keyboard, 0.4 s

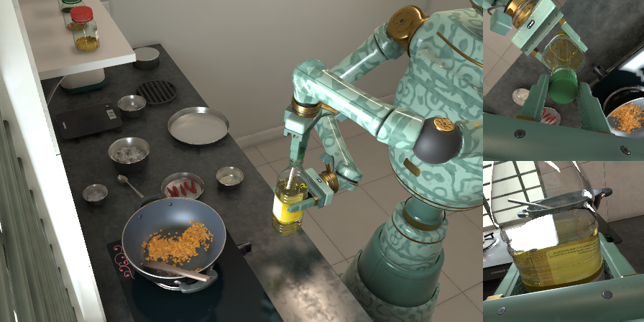R 161 914 881, -89 0 -46, -46 0 89, 70. L 178 748 890, 0 100 0, -52 0 -86, 35. Camera 1107, 3 66 75, 100 -5 0

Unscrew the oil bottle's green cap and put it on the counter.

R> a7 r2 w3 e1 x4 L> d5 r26 s10 e2 x6
